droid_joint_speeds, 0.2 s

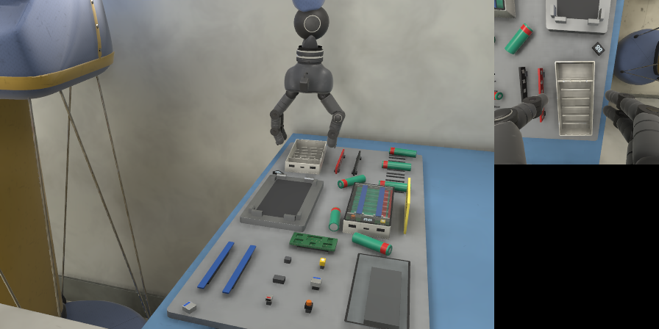R joints 109 5 -129 105 -50 9 14, 673 75 75, 0 0 -100, -99 13 0, 99, tips 0 -62 177, 15 60 178, -15 60 178. Torso joints 730. Base. Camera 739 -1049 433, -17 92 -36, 98 18 0

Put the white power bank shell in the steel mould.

[-0.01, 0.00, -0.01, -0.01, 0.01, 0.00, -0.05, 0.35, 0.000, 0.007, 0.000, 0.000, 0.000, 0.000, 0.000, 0.000, 0.000, 0.000, 0.000, 0.000, 0.00]
